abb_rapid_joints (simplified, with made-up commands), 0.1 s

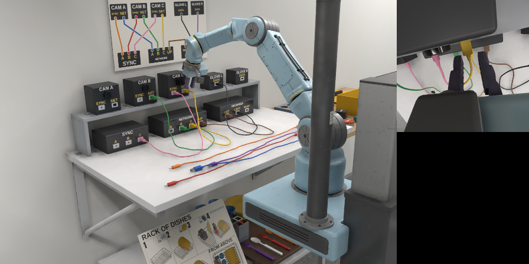R joints 14 42 19 66 -32 57 -8, 755 -43 1063, 42 -1 -91, -3 -100 0, 22. Torso joints 505. Base. Camera -605 1013 1401, 74 -60 -30, -64 -77 -4
MoveAbsJ [13.5,42.0,19.0,66.4,-31.7,57.5,-7.6], v10, fine, tool0;
g_MoveTo 21.8;
Set_torso [504.6];
Set_base [0.0,0.0,0.0];

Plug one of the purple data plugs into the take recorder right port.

MoveAbsJ [14.4,34.7,18.2,76.6,-32.7,54.7,1.8], v500, fine, tool0;
Set_base [0.1,0.0,0.0];
